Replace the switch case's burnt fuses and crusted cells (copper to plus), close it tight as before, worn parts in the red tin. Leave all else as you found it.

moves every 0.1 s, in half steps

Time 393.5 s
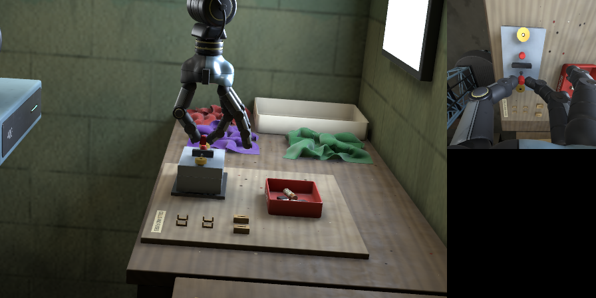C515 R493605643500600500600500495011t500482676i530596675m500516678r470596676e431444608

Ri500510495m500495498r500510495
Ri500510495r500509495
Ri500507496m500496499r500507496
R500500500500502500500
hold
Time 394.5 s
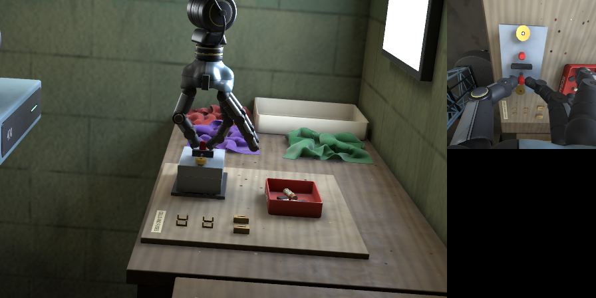C515 R494609643500600500600500495012t500481675i530610668m500516678r470610668e434445609

R501516498
R498510499
R498508499
R500504500
hold
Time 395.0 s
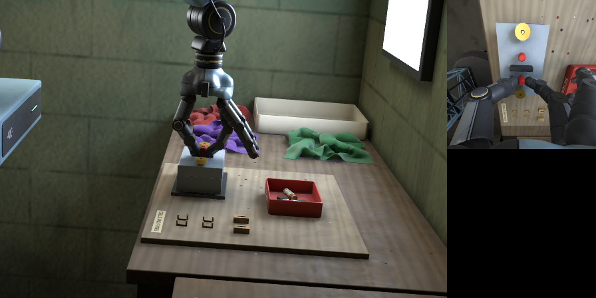C515 R494611643500600500600500494011t500482675i530610668m500516678r470610668e435447611

hold
R500506500
R500510500
R500510500
R500508500
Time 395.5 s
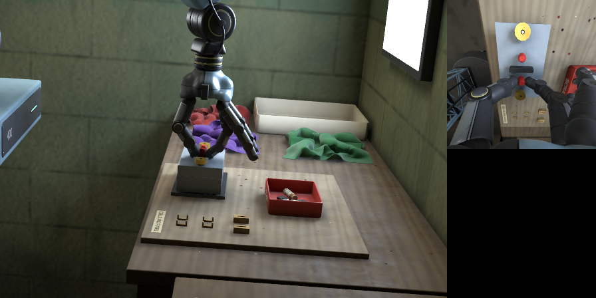C515 R494613643500600500600500494011t500482675i530610668m500516678r470610668e436447611

Rm500495498r500501499
Rt500503500i500498501m500494498r500499500
Rt500504499i500497502m500493497r500498501
Ri500495503m500492497r500495503
Rm500494498
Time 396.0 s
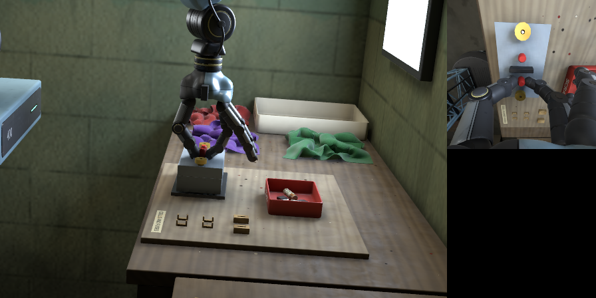C515 R494613643500600500600500494011t500481676i530608669m500515678r470609669e436448611

Rt500501500i500500499m500498500r500499500
Rt500499500i500503498m500501500r500503498
hold
Rt500499500m500501500
Rt500499500m500501500
Rt500496500m500503500
Rm500503500
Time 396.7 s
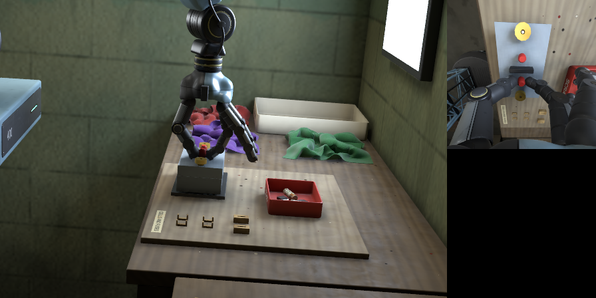C515 R494613643500600500600500494015t500479676i530609669m500518678r470609669e436448611

Rt500496500
hold
hold
R501496498t500500499
R501488498t500501500
R500478500i500506496m500501500r500506496
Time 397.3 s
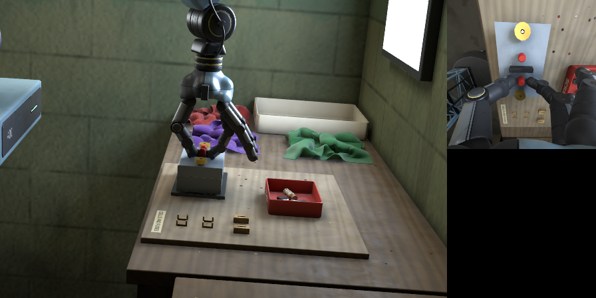C515 R494612643500600500600500494021t500476675i530609669m500520678r470609669e436447611

R500472500i500510493r500510493
R500476500i500512491r500512491
R500482500i500509493r500509493
R500488500i500506495r500506495
Ri500504497
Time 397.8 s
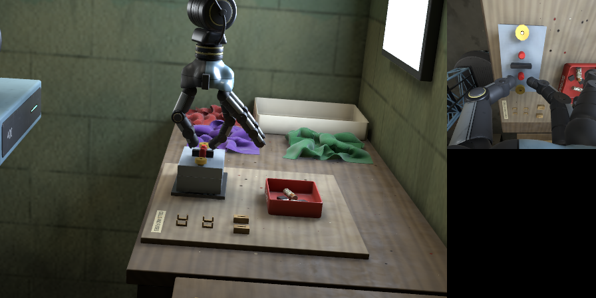C515 R494607643500600500600500494021t500477676i530622659m500521678r470623659e433445609

hold
Rr500501499
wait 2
Rt500503500m500497500
Rt500504500m500495500
Rt500504500
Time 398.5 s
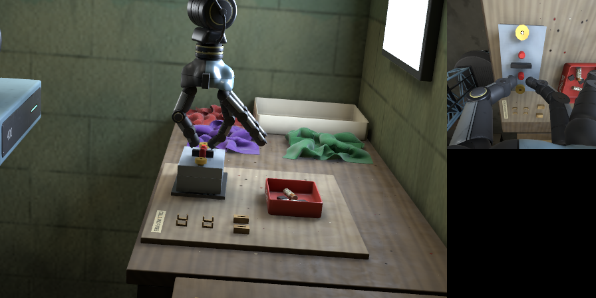C515 R494607643500600500600500494015t500479676i530625657m500518678r470624657e433445609

Rt500504500m500495500
Rt500504500m500495500
Rt500504500m500495500
Rt500504500m500495500
Rt500504500m500495500
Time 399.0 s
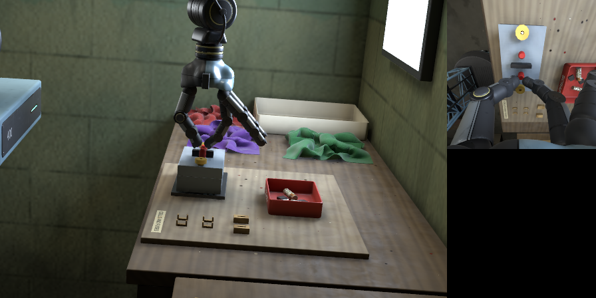C515 R494607643500600500600500494003t500485676i530625657m500511678r470624657e433445609

Rt500504500m500495500
Rt500504500
R500502500t500504500
R500506500t500502499m500495498
R498510499t500504498i500495505m500491496r500493506
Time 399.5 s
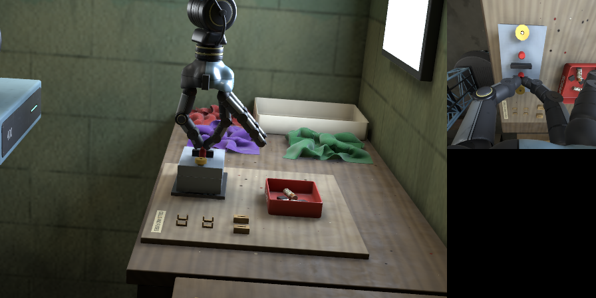C515 R494608643500600500600500494000t500488676i530624657m500508678r470624657e433445609

R499510497t500503499i500493506m500494498
R499510497t500505498i500494505m500491497r500492506
R501510498i500499501r500495504
R501506503r500498502
R499504504i500504497
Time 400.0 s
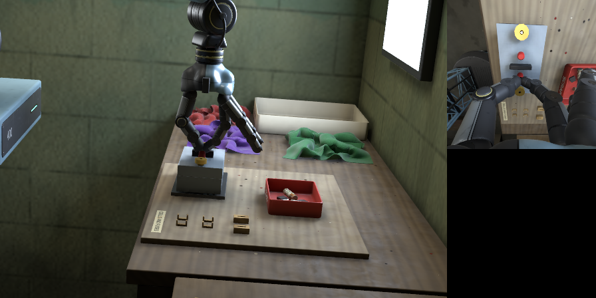C515 R494609643500600500600500494000t500488676i530618663m500507678r470616664e434446609

R497504501r500500499
R496506499r500502498
R496508499r500501499
R496510499
R498512499
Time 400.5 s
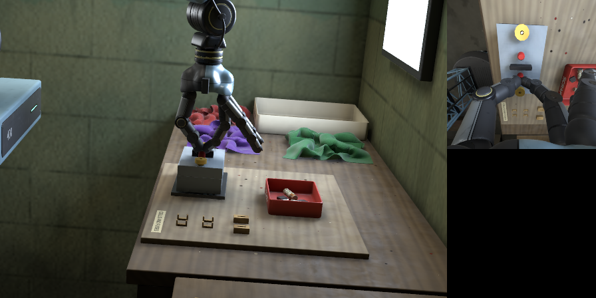C515 R494609643501600500600499494000t500488676i530619662m500507678r470617663e434446610

R498516499
R498516499
R496516499
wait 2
R496508499
R496500499
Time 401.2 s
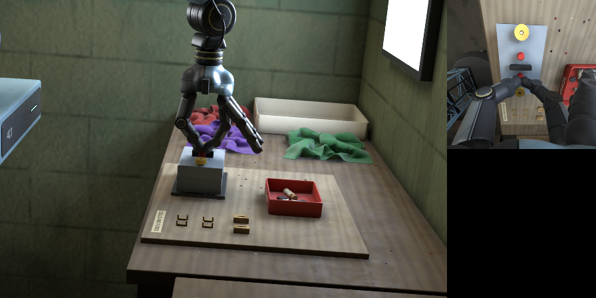C515 R494609643501600500600499494000t500488675i530619662m500507678r470617664e434446610

R498494499
R498488499
R498486499m500491496
R500486500t500506498i500501499m500490496r500499501
Rt500507497m500489495r500498501
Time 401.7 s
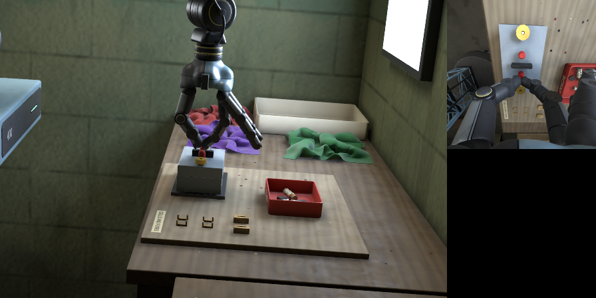C515 R493607643500600500600500494000t500488676i530619662m500506678r470617664e433445608

R500496500t500508497i500500499m500488494r500497502
Ri500501499m500487494
Rt500509496i500501499m500486493r500498501
R501500498t500507497i500499501m500489495r500492505
Rt500502499i500497502m500497498r500492505
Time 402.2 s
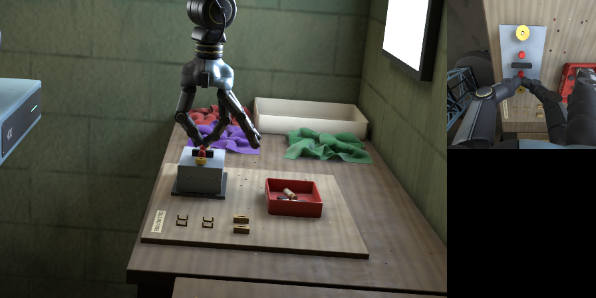C515 R494606643500600500600500494000t500488676i530614666m500506678r470611667e432444608

Rt500501499i500499500
Ri500502498r500499501
Rt500501499i500502498m500497498r500502499
R500494500t500492501i500504497m500508501r500506496
R500484500t500475502i500508494m500527502r500512491
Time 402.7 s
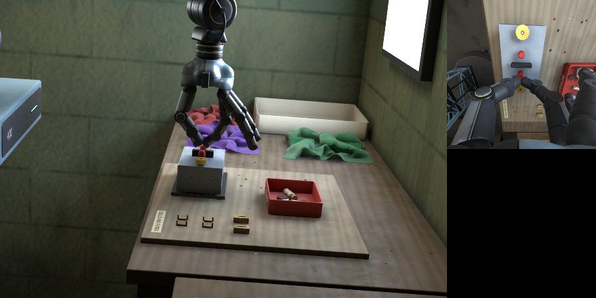C515 R494606643500600500600500494000t500486675i530614665m500508678r470609669e432444608

R500466500t500465501i500510492m500538501r500514489
R500444500t500470499i500508493m500532499r500513490
R500416500t500482498
R497396501m500507499
R499384502500498500500
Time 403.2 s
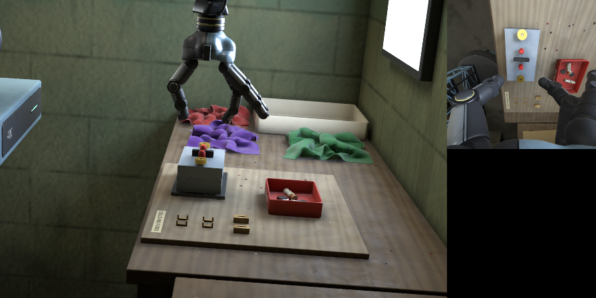C515 R493589643501600500600499494072t500452676i530624657m500547678r470625656e423437600

R500384506t500499500
R502406513
R501436522499500502500
R501470522
R503492516t500501500
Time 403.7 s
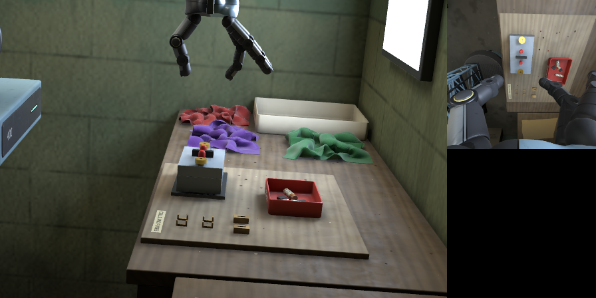C515 R494568646500600500600500494073t500451676i530625657m500547678r470625656e415432592

R501502509
hold
hold
hold
hold
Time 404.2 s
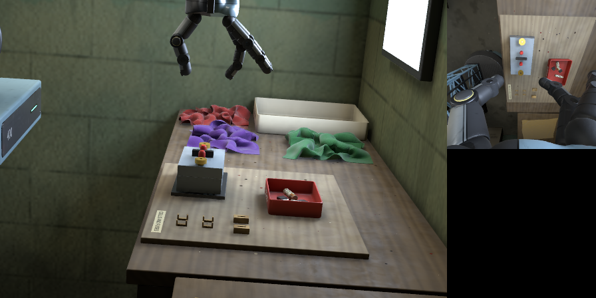C515 R494569648500600500600500494073t500451676i530625657m500547678r470625656e416433593

hold
hold
hold
hold
hold
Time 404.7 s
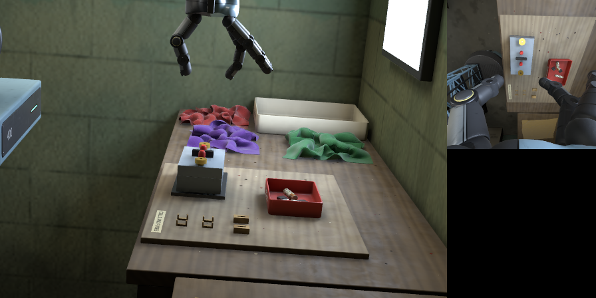C515 R494569648500600500600500494073t500451676i530625657m500547678r470625656e416433593

done
